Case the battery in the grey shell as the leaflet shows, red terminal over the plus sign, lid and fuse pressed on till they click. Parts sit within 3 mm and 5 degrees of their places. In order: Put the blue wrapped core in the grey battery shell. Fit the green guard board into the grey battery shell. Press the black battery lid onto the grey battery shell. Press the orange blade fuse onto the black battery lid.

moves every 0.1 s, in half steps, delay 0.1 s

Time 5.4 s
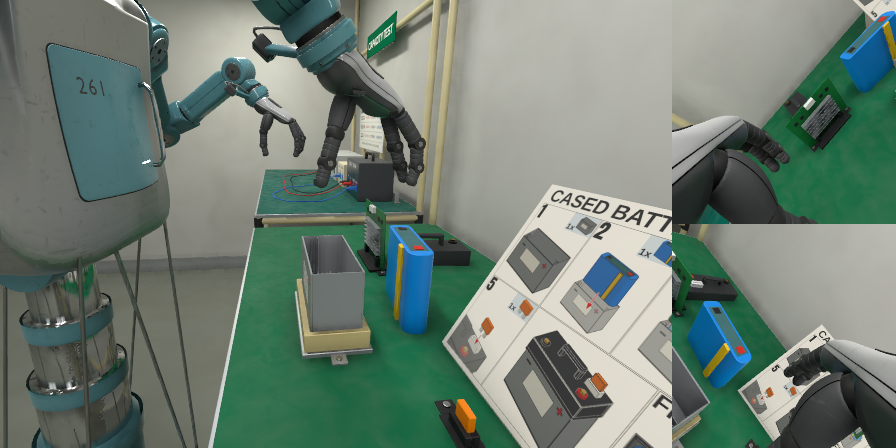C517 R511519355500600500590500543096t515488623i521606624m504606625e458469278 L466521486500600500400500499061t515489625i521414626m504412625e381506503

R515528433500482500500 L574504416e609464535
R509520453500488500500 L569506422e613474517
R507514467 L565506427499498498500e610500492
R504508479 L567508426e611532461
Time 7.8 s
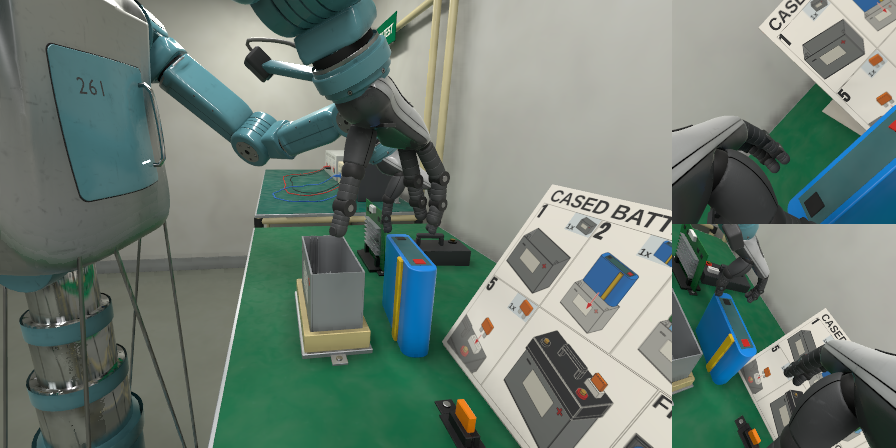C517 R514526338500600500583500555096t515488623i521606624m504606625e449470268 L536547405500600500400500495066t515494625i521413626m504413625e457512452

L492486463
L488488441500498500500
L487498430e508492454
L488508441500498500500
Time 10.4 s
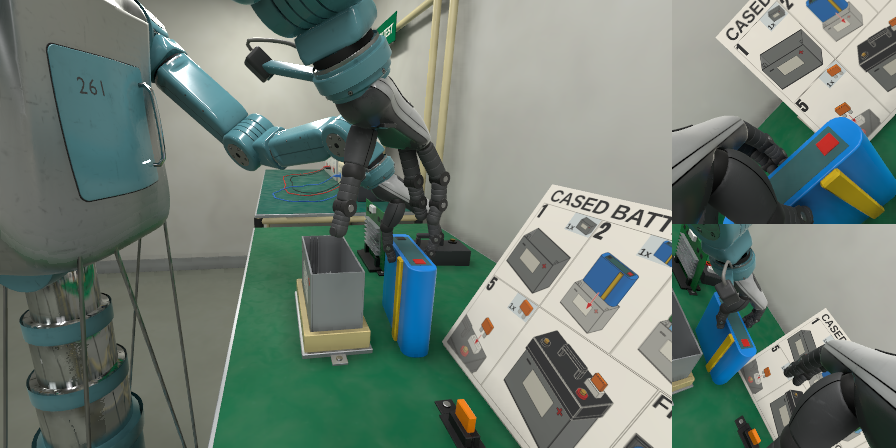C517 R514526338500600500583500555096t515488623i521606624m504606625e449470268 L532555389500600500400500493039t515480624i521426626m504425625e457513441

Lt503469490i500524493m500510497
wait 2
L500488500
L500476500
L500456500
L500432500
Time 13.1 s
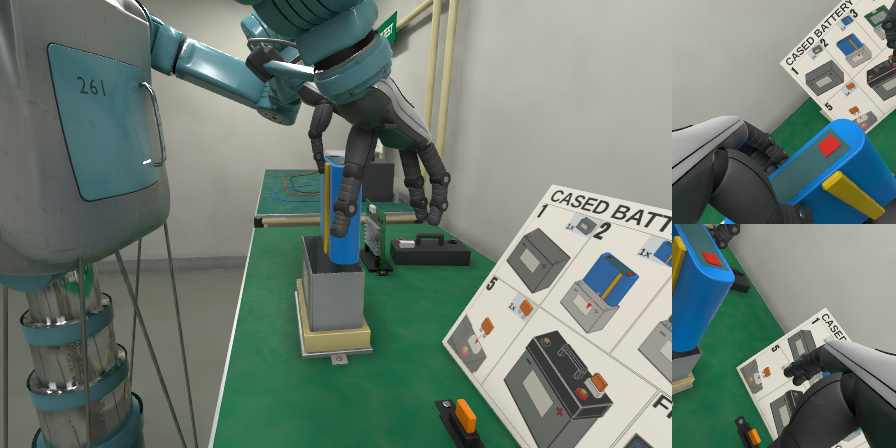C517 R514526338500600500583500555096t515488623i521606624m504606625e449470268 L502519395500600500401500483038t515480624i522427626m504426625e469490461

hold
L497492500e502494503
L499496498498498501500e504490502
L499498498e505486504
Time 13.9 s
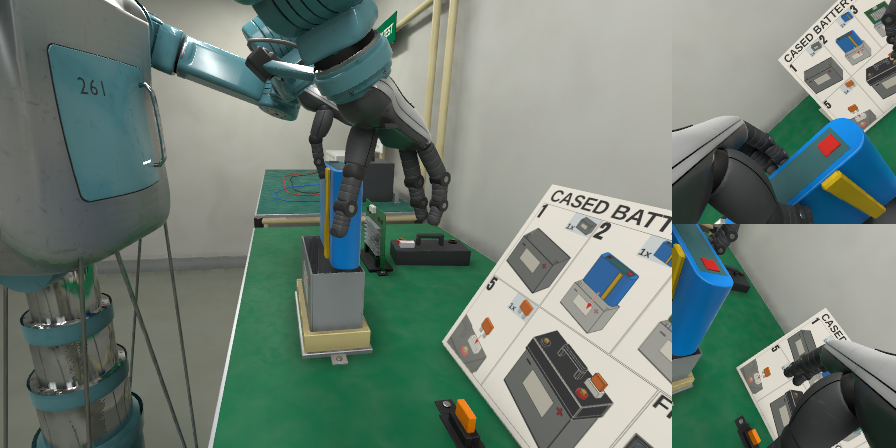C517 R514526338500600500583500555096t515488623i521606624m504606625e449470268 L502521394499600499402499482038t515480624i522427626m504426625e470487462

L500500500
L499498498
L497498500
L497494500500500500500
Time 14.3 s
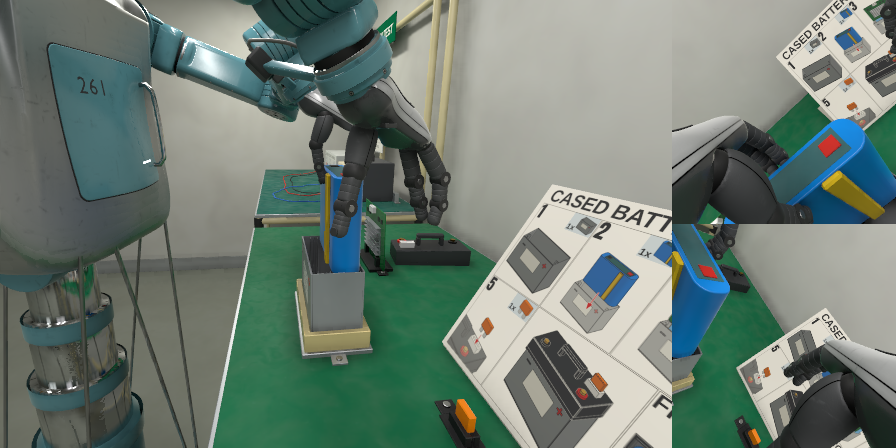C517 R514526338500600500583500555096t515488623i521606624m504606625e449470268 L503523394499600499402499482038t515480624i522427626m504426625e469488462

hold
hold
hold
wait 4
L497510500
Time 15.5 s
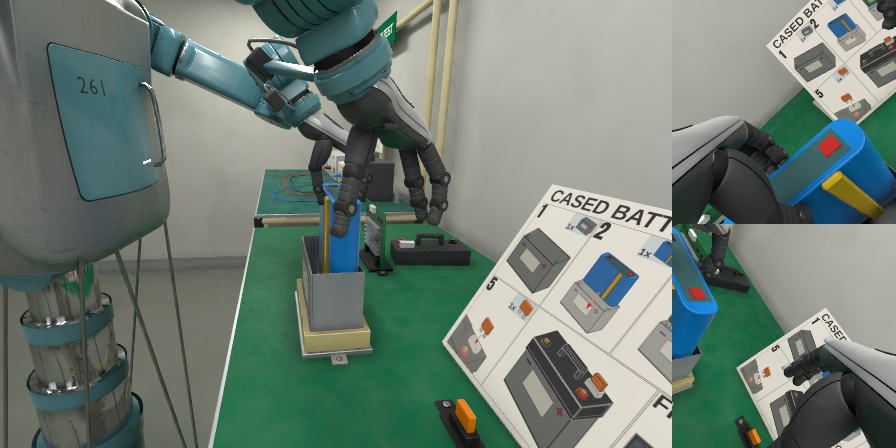C517 R514526338500600500583500555096t515488623i521606624m504606625e449470268 L502533394499600500402499482038t515480624i522427626m504426625e467492462

L499558498e488524501
L499550498e490520500
L498542501e490518500
L498528501e493512500
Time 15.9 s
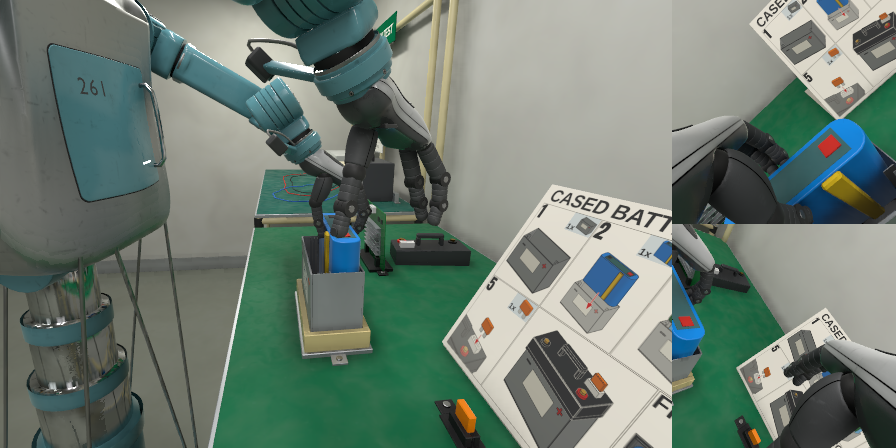C517 R514526338500600500583500555096t515488623i521606624m504606625e449470268 L503547394499600500402499481038t515480624i522427626m504426625e465498462

L498522501t502476494i498518496m500508498e496506501
L499508498t501492499i499506499m500503500
Lt500501500i500499500m500499500
Li501499500m500498500
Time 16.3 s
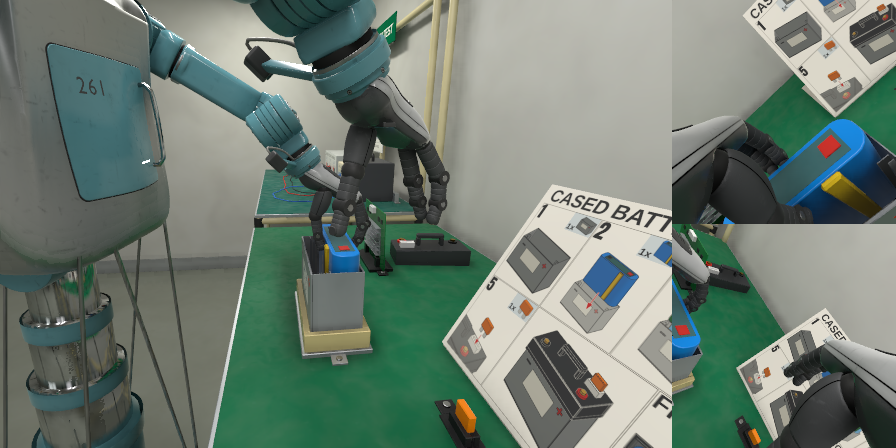C517 R514526338500600500583500555096t515488623i521606624m504606625e449470268 L503552394499600500402499481040t515481625i521427626m504426625e463500462

Lt501501500i501498500m500498500
Lt501501500i501498500m500497500
L498500501t501506500i500494500m500495500
Lt500508500i499493500m500492500
Lt500505500m500495500
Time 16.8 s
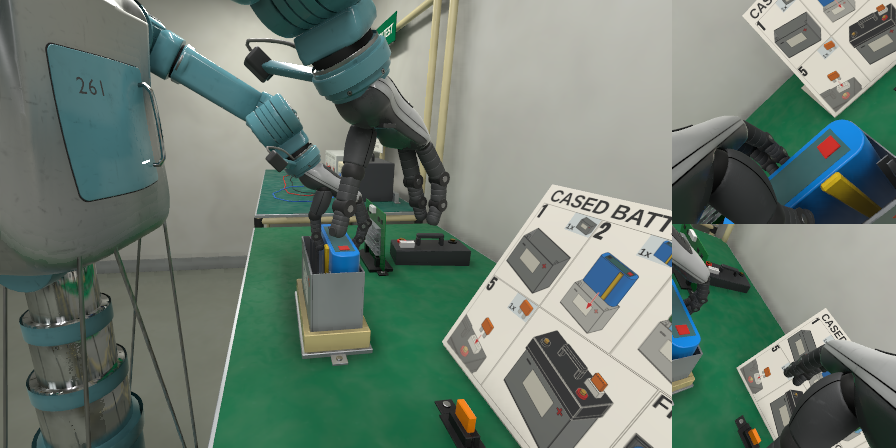C517 R514526338500600500583500555096t515488623i521606624m504606625e449470268 L502551394499600500402499481046t515484625i522423626m504422625e463500462

Lm500499500
hold
hold
L500498500t500499500
hold
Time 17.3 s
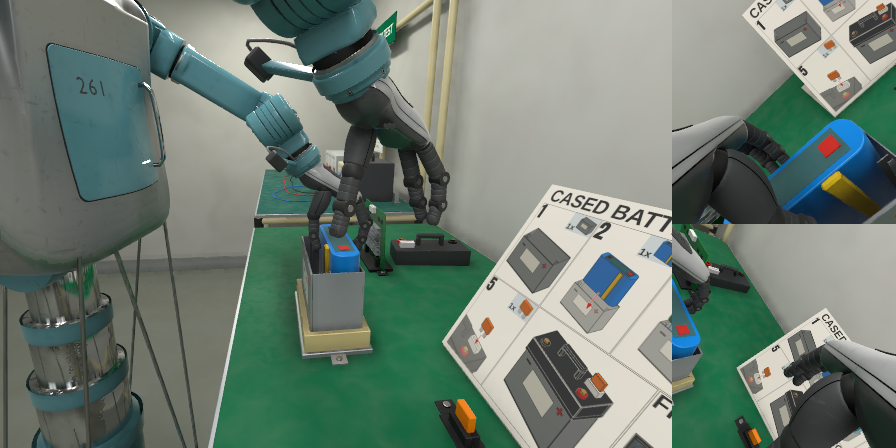C517 R514526338500600500583500555096t515488623i521606624m504606625e449470268 L502552394499600500402499481056t515489625i521418626m504418625e463500462

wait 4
L500502500
hold
hold
hold
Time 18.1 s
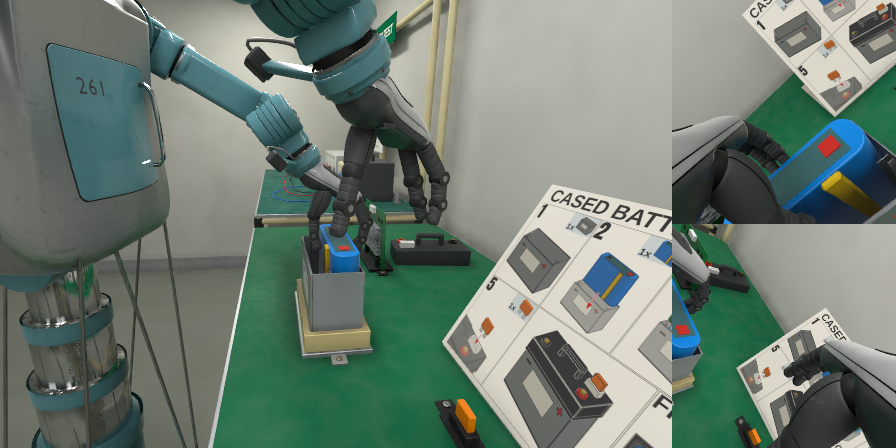C517 R514526338500600500583500555096t515488623i521606624m504606625e449470268 L502552394499600500402499481055t515488625i521418626m504418625e463500462

L500478500t500495500i500505500m500506500
L502456506t500489500i500510500m500511500
L512448536t500488500i500512500m500511500
L521454567t500496499i500503499m500502499
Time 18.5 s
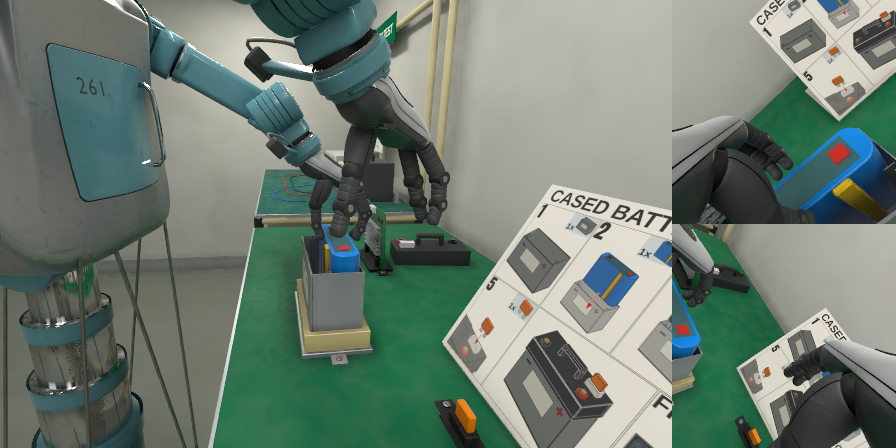C517 R514526338500600500583500555096t515488623i521606624m504606625e449470268 L503546396499600499402499481041t515482625i521424626m504426625e464499463

L528466589500502497500t501486497i499509498m500505499e485466579
L530480598t500498500i500502500m500502500e477466585
L530488603t500493499i500508499m500504500
L532492604t499504501i500499500m500500501
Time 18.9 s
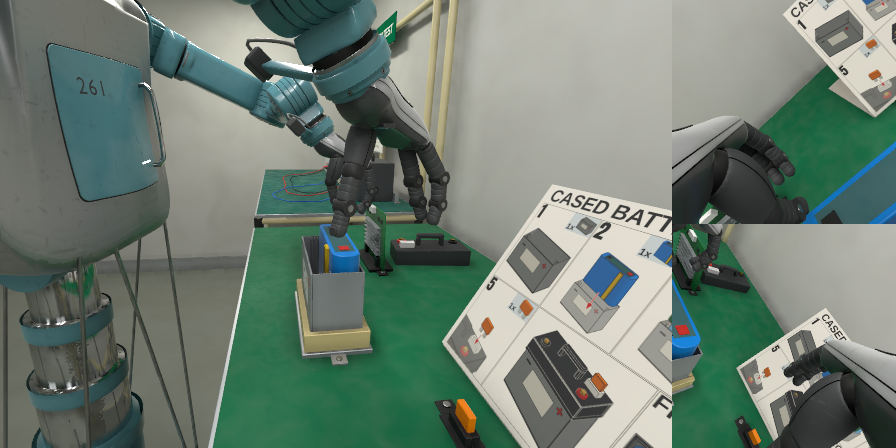C517 R514526338500600500583500555096t515488623i521606624m504606625e449470268 L509539415500600500402500482026t516473624i521432625m504431625e461492478

L532494604500500497500
L532498604i500497501m500499500
L530500603e456472558
L533502603502502499500
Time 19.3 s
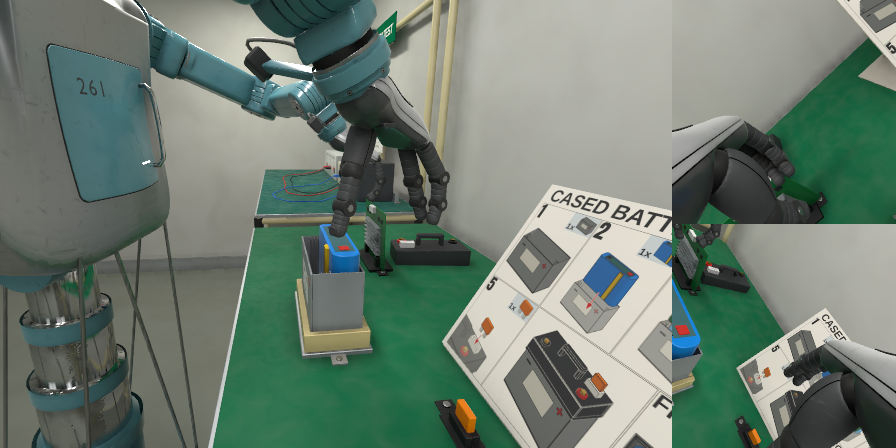C517 R514526338500600500583500555096t515488623i521606624m504606625e449470268 L516539437501600500402501482029t515475624i521431625m504431625e452488494

L533504603500502497500
L529510601
L525514589
L523518573500500497500
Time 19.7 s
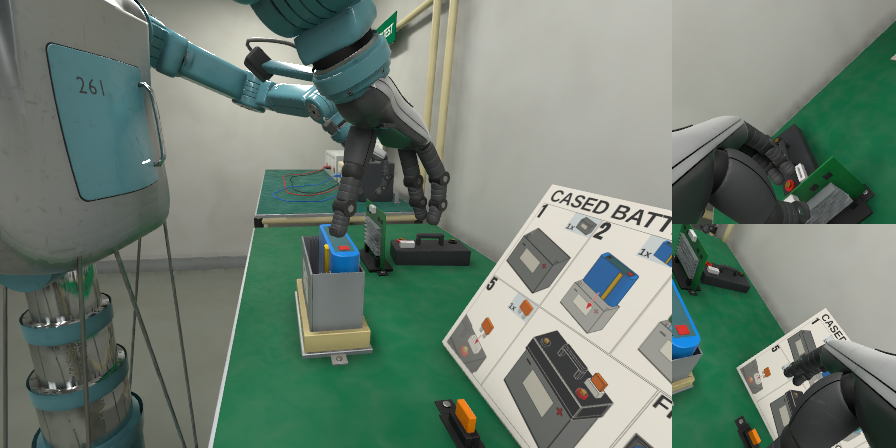C517 R514526338500600500583500555096t515488623i521606624m504606625e449470268 L522540458502600500401502483030t515475624i521431626m504431625e444483503

L514524545
L506528521
L502520506
hold
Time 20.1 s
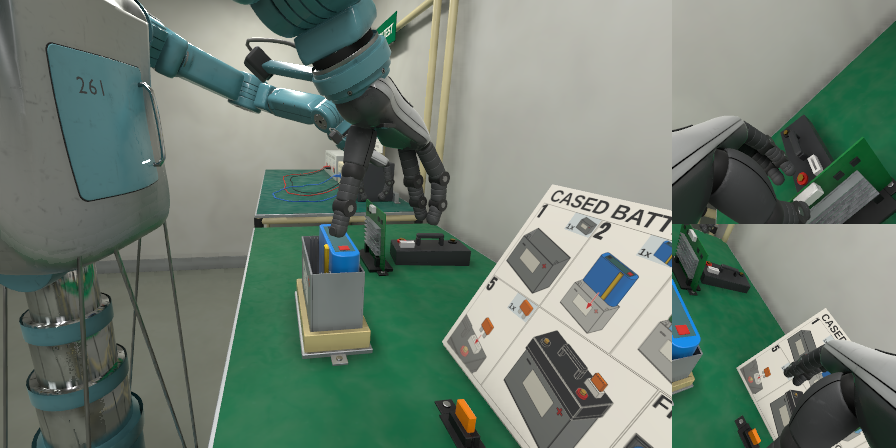C517 R514526338500600500583500555096t515488623i521606624m504606625e449470268 L525545467503600500401503483030t515475624i521431626m504430625e440483505

hold
hold
L500512500t500495500i500506500m500505500
L500524500
L500528500t500495500i500506500m500505500
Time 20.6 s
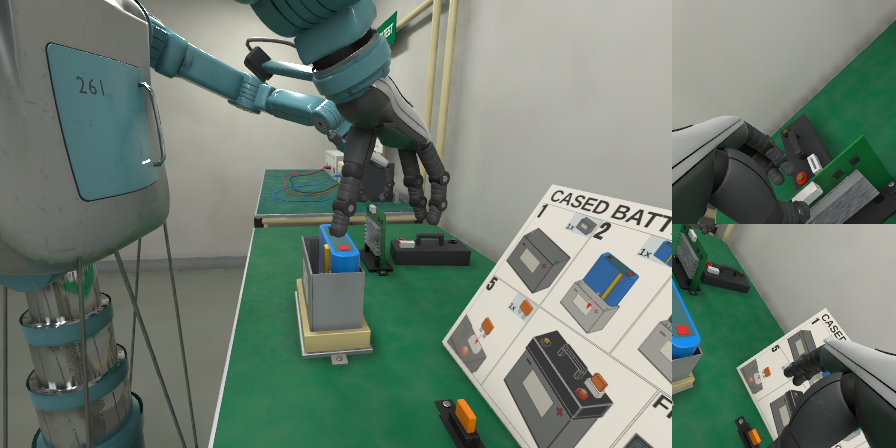C517 R514526338500600500583500555096t515488623i521606624m504606625e449470268 L525546467504600500401504483028t515475624i521432626m504431625e440484505

L500522500t500496500i500507499m500505500
L500512500500502500500t500496500i500506500m500505500
Li500506500m500505500
L500502500t500496500i500499500m500505500
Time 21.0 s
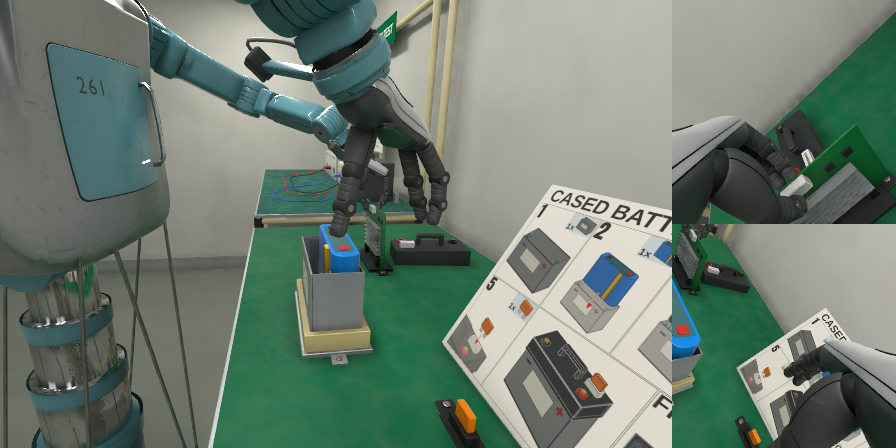C517 R514526338500600500583500555096t515488623i521606624m504606625e449470268 L525551467503600500401503484014t515469624i521440625m504438625e441486504

Lt500496500i500499499m500505500
Lt500496500m500501500
L499500498t500495499i500506499m500502499
Lt502484494i499513496m501506497e503494500
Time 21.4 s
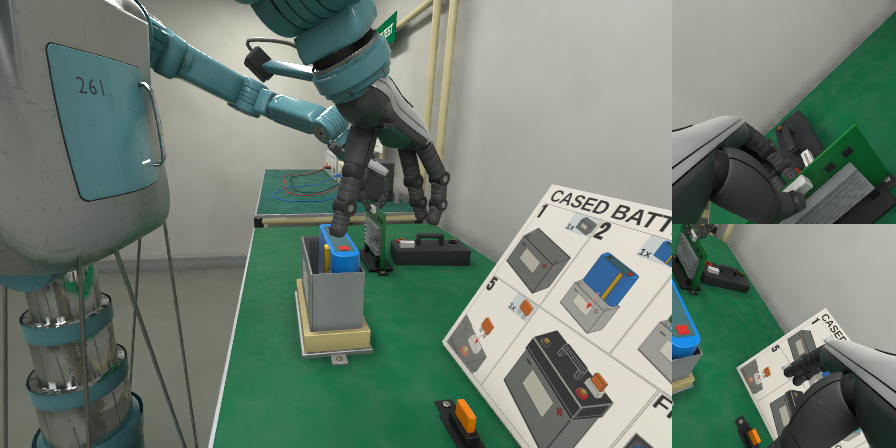C517 R514526338500600500583500555096t515488623i521606624m504606625e449470268 L525551467503600500401503484010t515466625i521440625m504441626e441486504

Lt503475489i499520493m501511495
Lt504472487i499520491m501512494
Li498521491m500512494
L499496498t503472487m500511495
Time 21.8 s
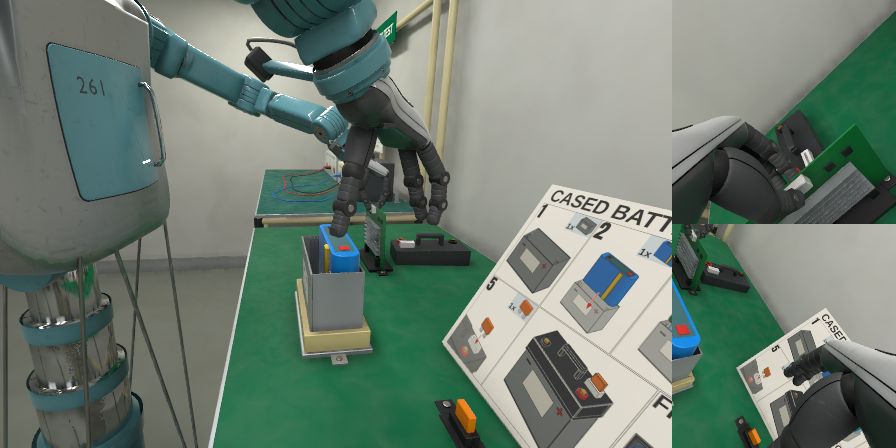C517 R514526338500600500583500555096t515488623i521606624m504606625e449470268 L525551467503600500401503484006t516464624i524443625m505442625e441485504

L499478496i493519491
L499452496i494520491
L501414492
L498394484
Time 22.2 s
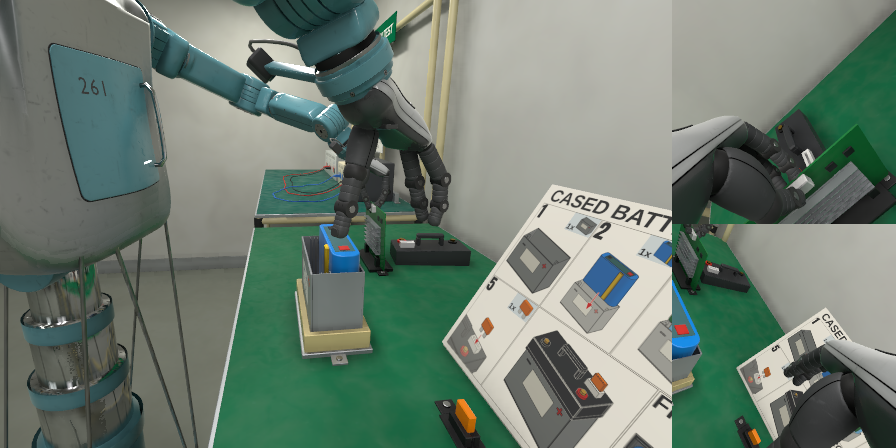C517 R515526338500600500583500555096t515488623i521606624m504606625e449470268 L525548467503600500401503484006t516464624i524443626m504443625e441484505

L501400464
L500408444e530472487
L496420425500498500500e540478477
L490432414e546484468
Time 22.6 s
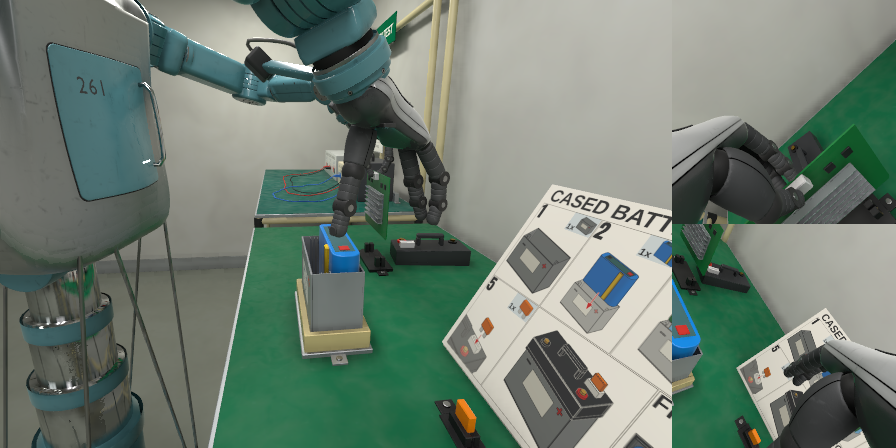C517 R514526338500600500583500555096t515488623i521606624m504606625e449470268 L525527460504600500401503484006t516464624i522443626m504443625e444478505

L484444407e548488461
L479454403
L472462401
L466466400
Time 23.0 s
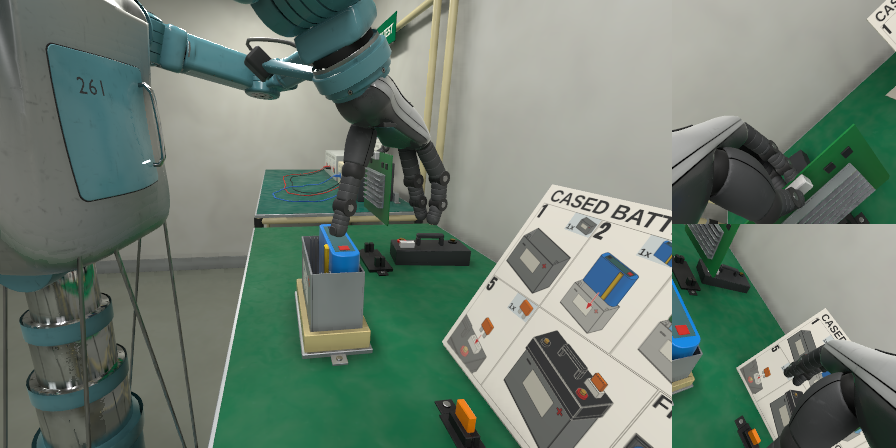C517 R514526338500600500583500555096t515488623i521606624m504606625e449470268 L522515440504600500402504483006t516463624i522443626m504443625e454475497

L459472400
L453478402
L447482404e542494430
L442486408500498500500e540488427
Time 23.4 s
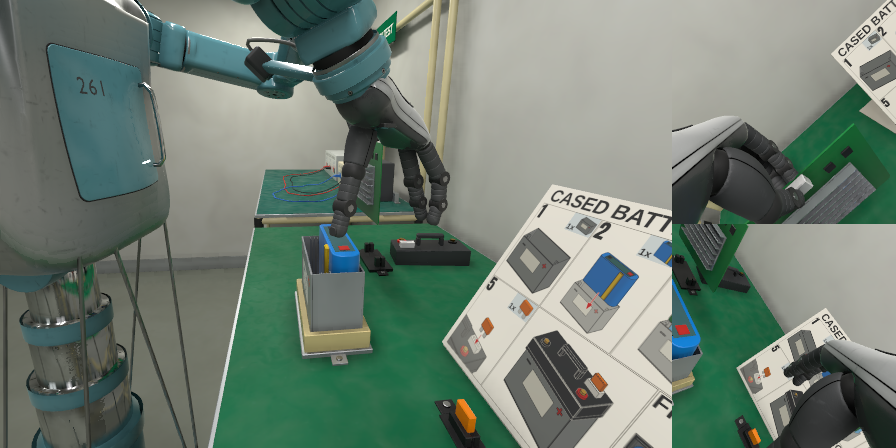C517 R514526338500600500583500555096t515488623i521606624m504606625e449470268 L513509419504600500402504483006t516463624i522443626m504443625e464475484

L436490410e538472428
L433496415e534454429
L435510429e526454435
L443526445e517464447
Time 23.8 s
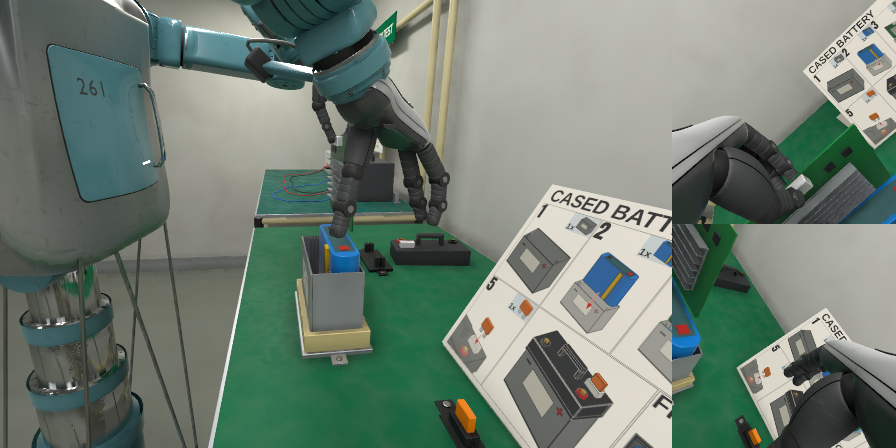C517 R514526338500600500583500555096t515488623i521606624m504606625e449470268 L500507400504600500402504482006t516463624i522443626m504443625e472469468

L465538471e509478468
L490542490e503488490
L500536500e500492497
L500522500e500492497
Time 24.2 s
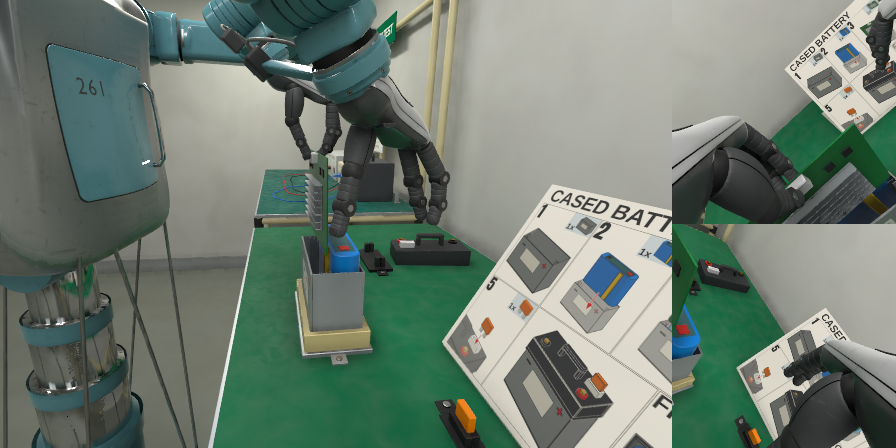C517 R514526338500600500583500555096t515488623i521606624m504606625e449470268 L492514393504600501402504482006t516463624i522443626m504443625e474464461

L500510500e500496500
Lt502472487i498520491m501510495
hold
hold
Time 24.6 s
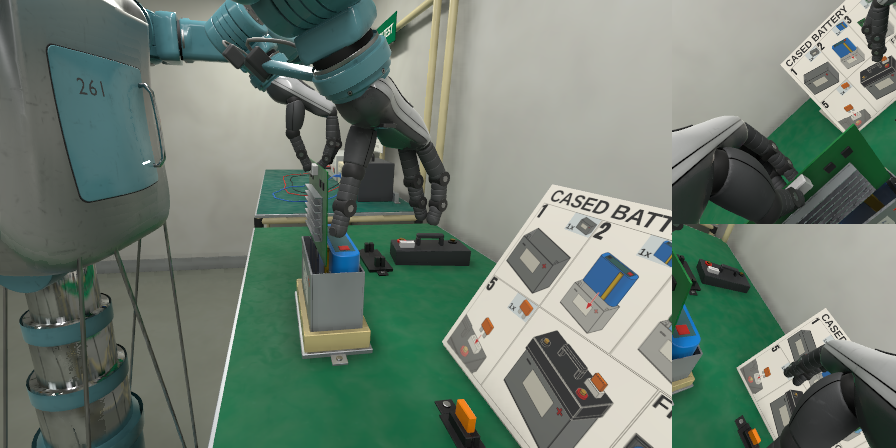C517 R514526338500600500583500555096t515488623i521606624m504606625e449470268 L492518393504600500402504482006t515463624i522443626m504442625e474463461

L500500500500502500500
L500504500500506500500
L500508500
L501510502498504501500
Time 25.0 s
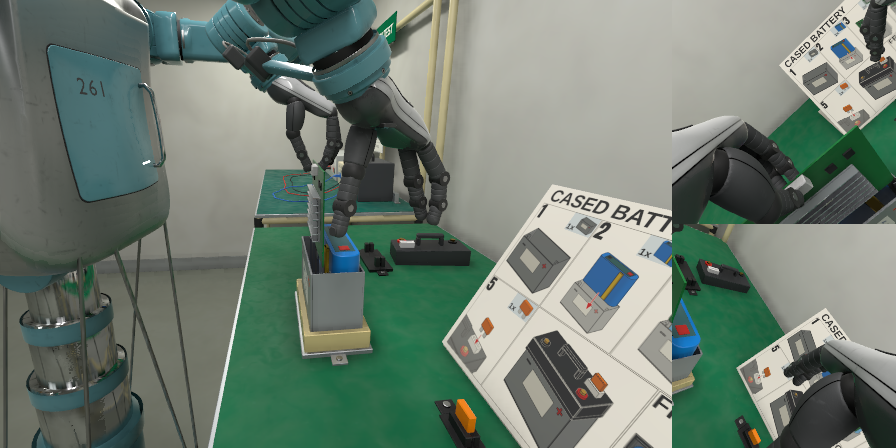C517 R514526338500600500583500555096t515488623i521606624m504606625e449470268 L492518393504600500401504484006t515463624i523443626m504442626e474464461

L501510502
L500510500
L500510500
L500510500
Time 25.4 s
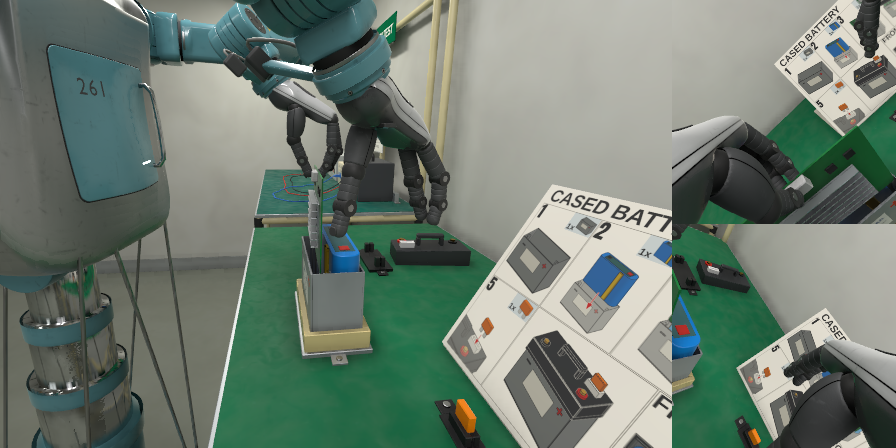C517 R514526338500600500583500555096t515488623i521606624m504606625e449470268 L492520393503600499401503486006t515463624i523443626m504442626e474465462

L500506500
L500502500
hold
hold
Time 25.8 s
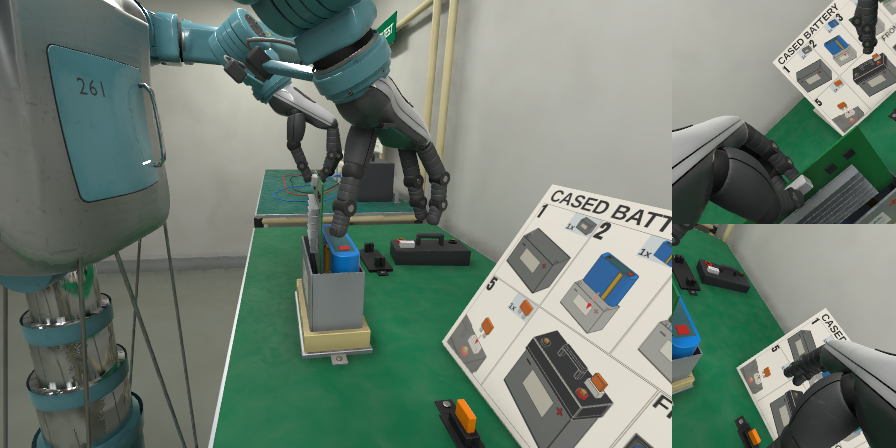C517 R514526338500600500583500555096t515488623i521606624m504606625e449470268 L492522393503600499401503486006t515463624i523443626m504442626e474466462

L500518500500500497500
L500540500500498497500
L500554500
L500558500499496498500e498530491
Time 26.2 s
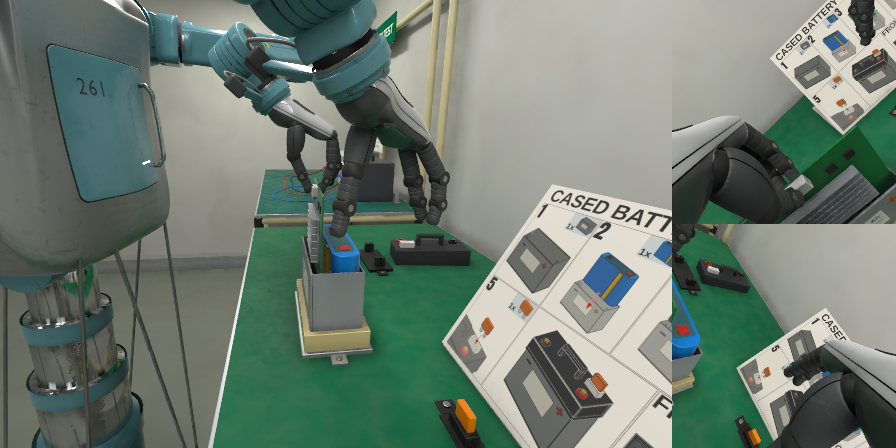C517 R514526338500600500583500555096t515488623i521606624m504606625e449470268 L493528393504600500401504485006t515463624i523443626m504442626e474469461

L500562500500496497500e499530488
L500564503t503472487i497518492e496534488
L501558502502498499500e496532491
L501546502e495526494
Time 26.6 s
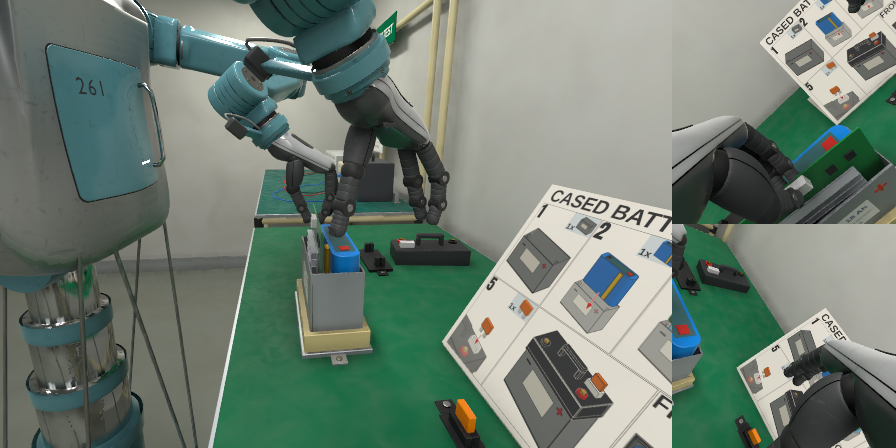C517 R514525338500600500583500555096t515488623i521606624m504606625e449470268 L492541393505600500402505483006t514463624i521443626m504442626e473476459

L502532503499498498500t505472487i499520491m500511495e496520498
L503522500499498498500t504479491i500516493m500508496e499512498
Lt501492498i500505498m500503499
Lt501500500i500499500m501499500
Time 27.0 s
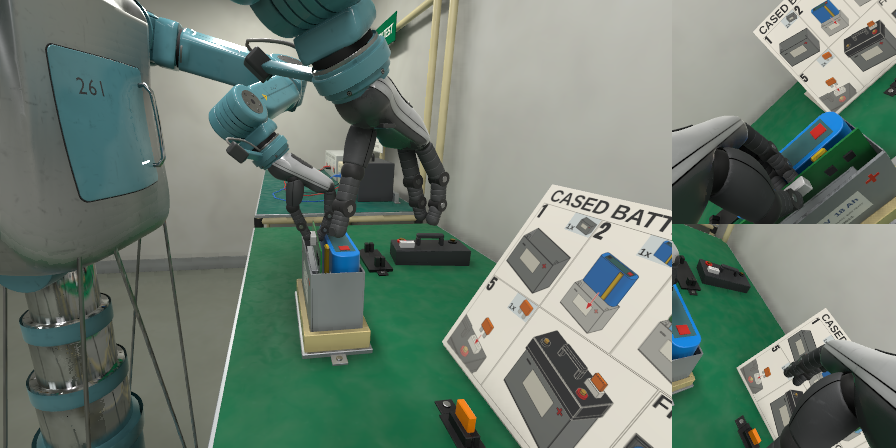C517 R514526338500600500583500555096t515488623i521606624m504606625e449470268 L492547393506600500402506482006t514464624i521443625m504442626e473480458

Lt500501500i499498500m501498500
Lt500501499i499497500m500497500
Lt500501499m500497500
Lt500502500i500496500m500495500
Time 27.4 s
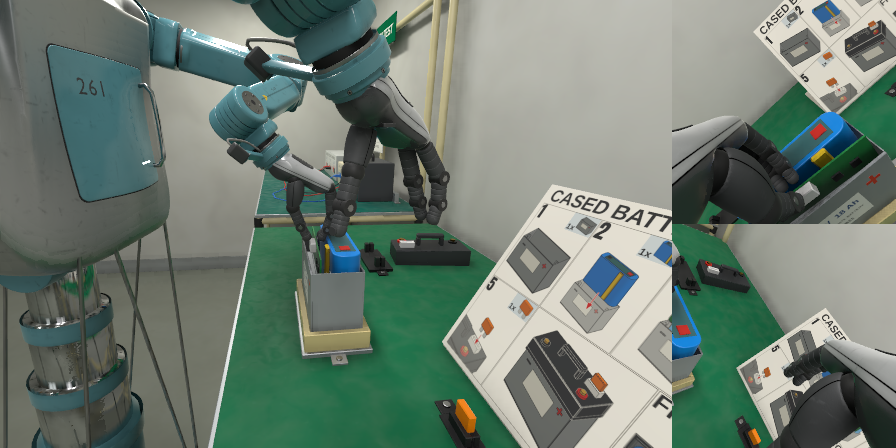C517 R514526338500600500583500555096t515488623i521606624m504606625e449470268 L492547393506600500402506482010t514466624i520441625m504441625e473480458

L498500501t500502500
Li500498500m500495501
hold
Lm500496501
L500498500
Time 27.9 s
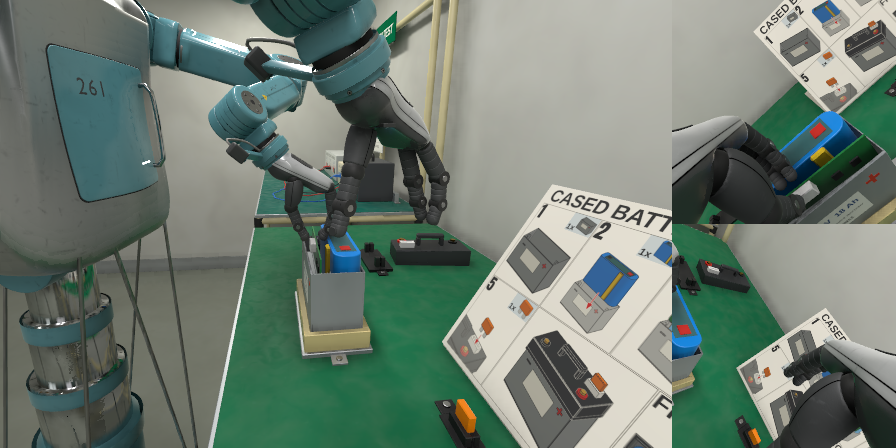C517 R514526338500600500583500555096t515488623i521606624m504606625e449470268 L492547393506600500402506482015t514468624i520438625m504438625e473480458

L500496500
hold
Lm500498501
Lm500499501
hold
Lm500500501
L499502498501502492500
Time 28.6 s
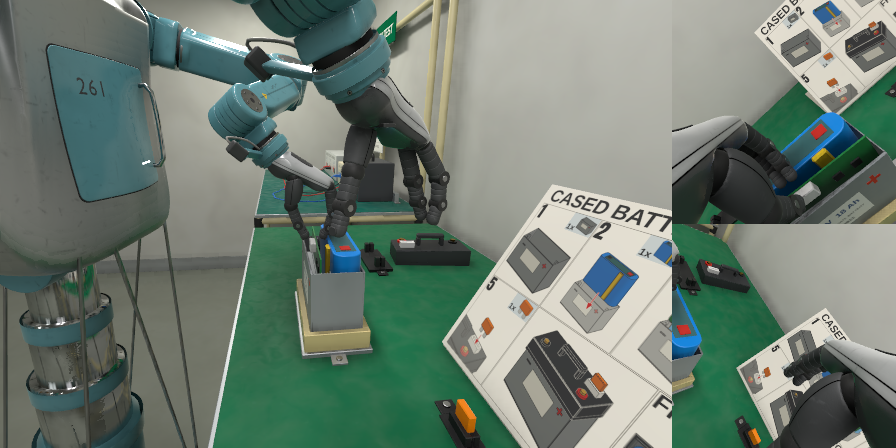C517 R514526338500600500583500555096t515488623i521606624m504606625e449470268 L492546393506600500402506482017t514468623i520438625m505435626e473480458

L496502498503504485500m500500501
L492502499504506479500
L492502499505506476500m500501500
L493504498504504482500m500502499
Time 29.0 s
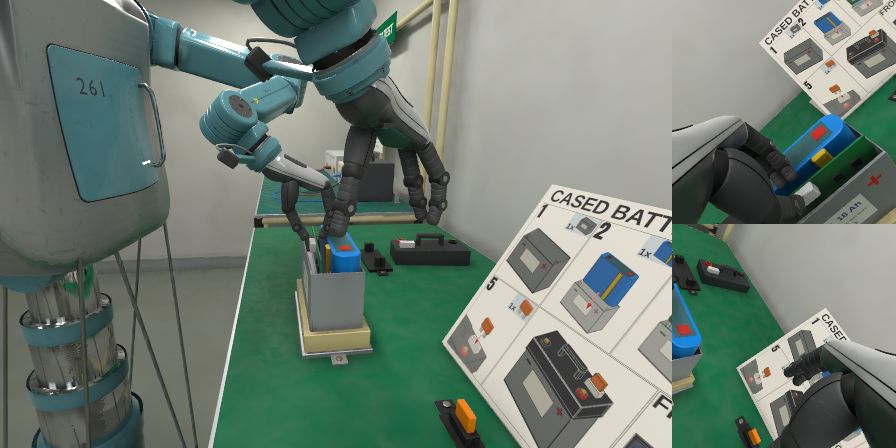C517 R514526338500600500583500555096t515488623i521606624m504606625e449470268 L492547393516599502403516484017t514468623i520438625m504435627e473481456

L496506498503504488500t501501501i501500500
L498508501
L500510500500500497500
L500510500
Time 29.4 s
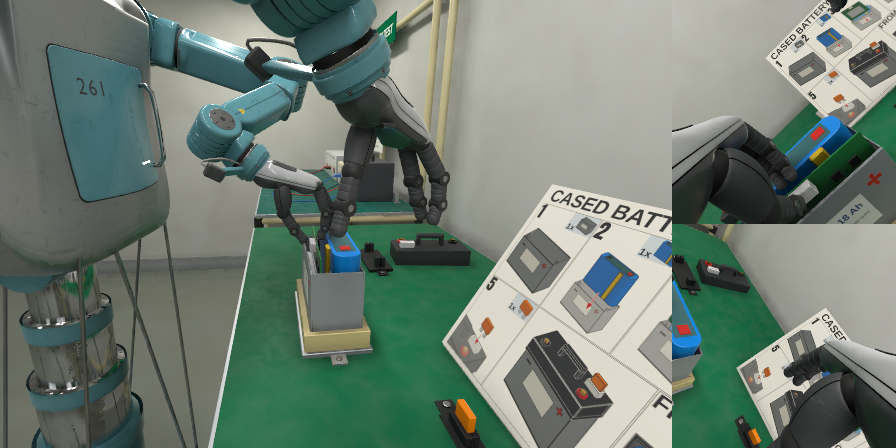C517 R514526338500600500583500555096t515488623i521606624m504606625e449470268 L491548393526597503404526488017t514469624i521438625m505437626e473483454

L500510500
L500510500
L500512500m499499500
hold
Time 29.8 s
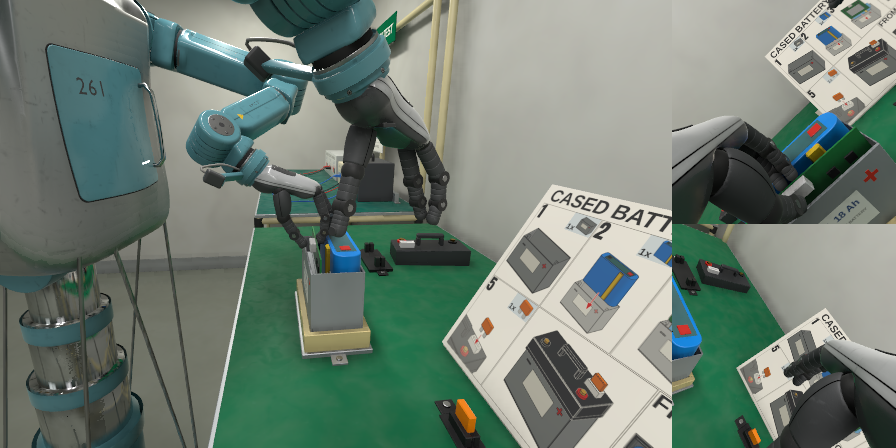C517 R514526338500600500583500555096t515488623i521606624m504606625e449470268 L491549392527596503405527487016t515469624i521438625m505439625e472484454

hold
hold
Lm500498501
L501510502e500496500
L501512502m500497502
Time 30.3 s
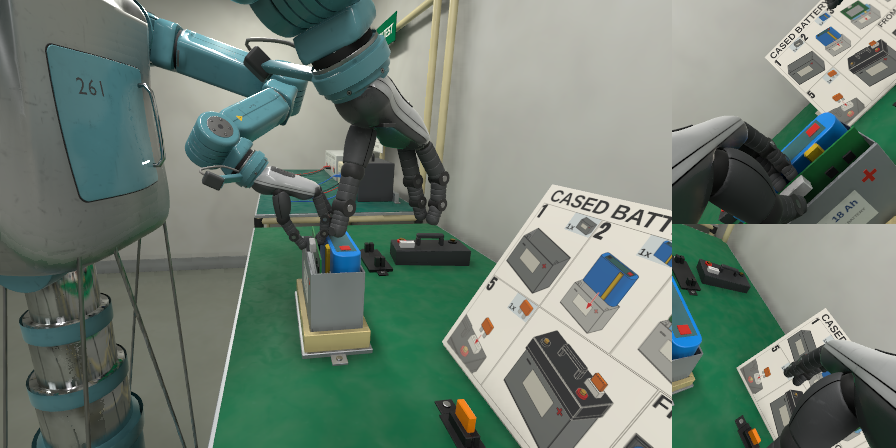C517 R514526338500600500583500555096t515488623i521606624m504606625e449470268 L491550392527596503405527487016t515469624i521438625m504439624e472485453

L501514502
L501516502
hold
Lm500496503
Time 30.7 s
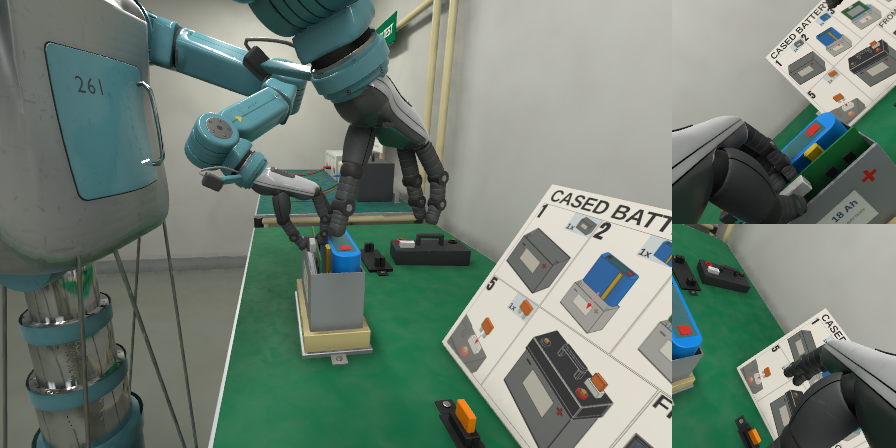C517 R514525338500600500583500555096t515488623i521606624m504606625e449470268 L491550392528596504405528487016t515469624i521438625m504439624e472484453

Lm500495503
hold
L502516503t500497500i500503500m500496502
Lt500494500i500505500m500498501
Li500505500
Lt500495500i500500499
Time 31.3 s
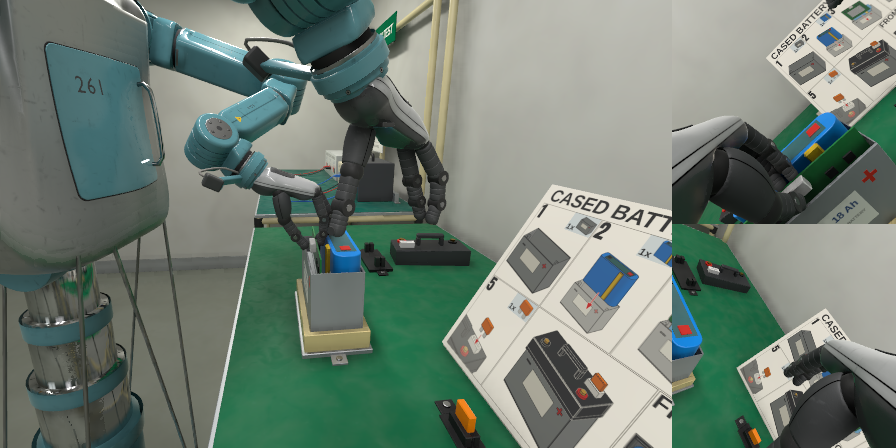C517 R514525338500600500583500555096t515488623i521606624m504606625e449470268 L491550392528596504405529487011t515466625i521440626m504440624e472484453

Lt501495498i500505498m500498501
Lt502484494i499513496m500502500
Lt503474488i499520492m500506498
Lt504471487i499521491m501508498
hold
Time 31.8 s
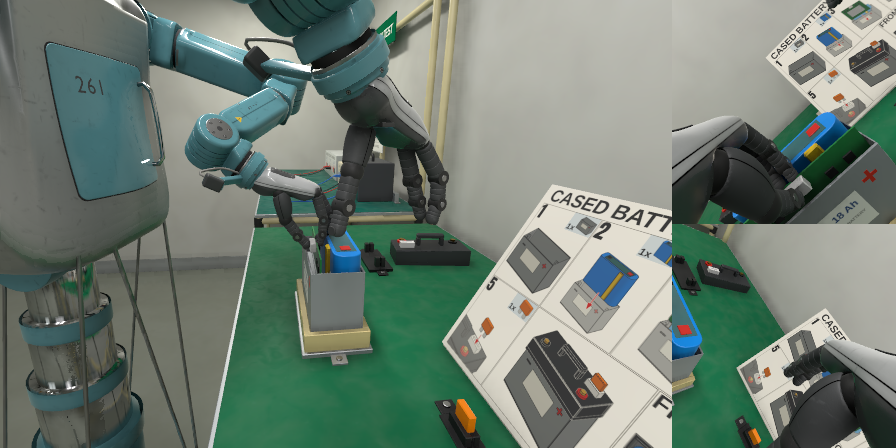C517 R514525338500600500583500555096t515488623i521606624m504606625e449470268 L491550392528596504405528487007t515463624i521441626m504440623e472484453

Lt503472487m500506498
hold
L500514500t502471486
hold
